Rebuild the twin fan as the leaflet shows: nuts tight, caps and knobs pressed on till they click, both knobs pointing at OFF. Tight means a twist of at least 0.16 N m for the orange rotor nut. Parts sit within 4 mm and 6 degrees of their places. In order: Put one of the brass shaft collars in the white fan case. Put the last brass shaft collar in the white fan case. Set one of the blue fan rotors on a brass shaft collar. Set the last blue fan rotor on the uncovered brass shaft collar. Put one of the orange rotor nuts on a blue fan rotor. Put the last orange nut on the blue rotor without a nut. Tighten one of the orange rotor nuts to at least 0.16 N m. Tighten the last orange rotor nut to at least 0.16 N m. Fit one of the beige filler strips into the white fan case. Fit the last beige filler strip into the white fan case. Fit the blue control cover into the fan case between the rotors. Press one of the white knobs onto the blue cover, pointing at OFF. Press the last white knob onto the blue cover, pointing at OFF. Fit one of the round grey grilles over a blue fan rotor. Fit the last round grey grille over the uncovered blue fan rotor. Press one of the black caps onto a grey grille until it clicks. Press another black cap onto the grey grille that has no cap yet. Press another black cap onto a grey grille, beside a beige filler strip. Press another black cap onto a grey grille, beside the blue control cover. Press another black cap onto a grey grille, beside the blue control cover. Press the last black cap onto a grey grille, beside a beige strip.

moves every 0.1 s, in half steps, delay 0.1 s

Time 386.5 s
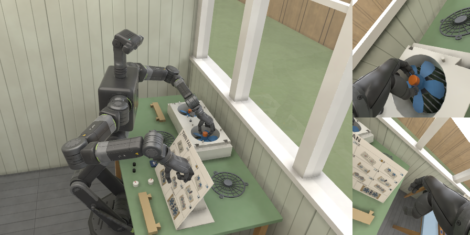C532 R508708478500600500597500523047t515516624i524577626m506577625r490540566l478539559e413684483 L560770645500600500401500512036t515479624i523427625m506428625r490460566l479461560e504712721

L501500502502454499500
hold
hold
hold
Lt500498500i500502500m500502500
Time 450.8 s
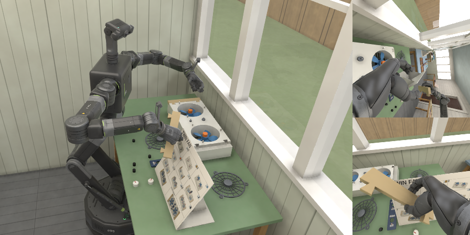C532 R505721570500578562598512484036t514521624i523572625m506572625r490543556l478542551e404685522 L539704674469483407421450535058t515490624i524416625m506417625r490459566l479461559e476705780

R528464618535520507500
R529466620535522507500
R529472622536522509500
R529476622536522509500e590510502
R528480623535522507500e597512509
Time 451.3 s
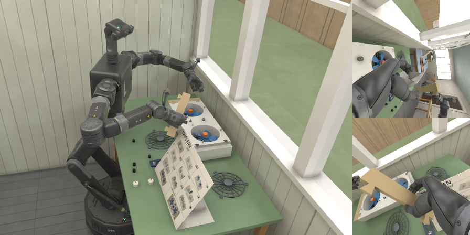C532 R512713600509557582593525473036t514521624i523572625m506572625r490543556l478542551e420688521 L539704674469483406421450535058t515490624i524416625m506417625r490459566l479461559e476705780

R528482625535522507500e609512517
R529488627536522509500
R531490626536522509500
R531494626534522508500
R532498623531522507500
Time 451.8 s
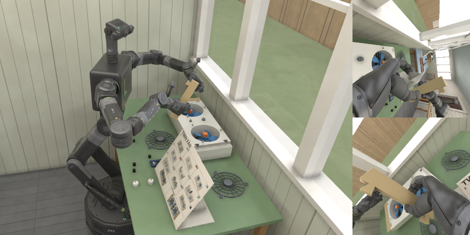C532 R519709629520534592586539467036t514521624i523572625m506572625r490543556l478542551e448692527 L539704674469483406421450535058t515490624i524416625m506417625r490459566l479461559e476705780

R531502615526518504500e618578591 L498498501
R526504599519512503500e593584593
R519506572510506502500e560574577
R512504545504504500500e534552555
R504500520e514528529
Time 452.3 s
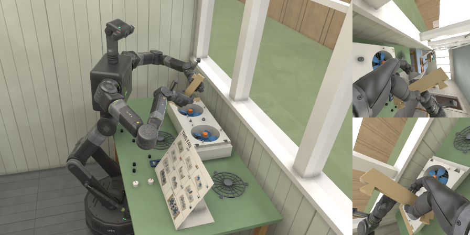C532 R528710657530518594580549465036t514521624i523572625m506572625r490543556l478542551e474710547 L539704674469483407421450536058t515490624i524416625m506417625r490459566l479461559e476706780

hold
Rt504530491
hold
R499498498
hold
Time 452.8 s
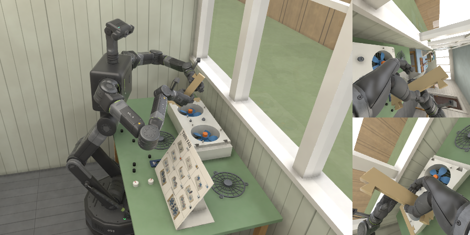C532 R528710658531518593579549464036t514521624i523572625m506572625r490543556l478542551e476714551 L539704674469483407421450535058t515490624i524416625m506417625r490459566l479461559e476705780

Re499508503
hold
hold
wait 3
R494498496
hold
